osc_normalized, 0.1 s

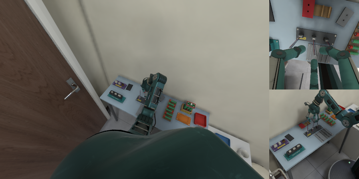R 383 -369 158, 0 0 -100, -99 -11 0, 37, tips 0 -33 152, 20 12 152, -21 12 153. Base. Head -35 55. Camera 89 -42 824, 47 -33 -82, -57 -82 0

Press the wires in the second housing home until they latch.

[0.003, -0.007, -0.064, 0.000, 0.000, 0.000, 0.50, 0.000, 0.000, 0.000, 0.000, 0.000, 0.000, 0.000, 0.000, 0.000, 0.000, 0.000, 0.000, 0.000, 0.000]
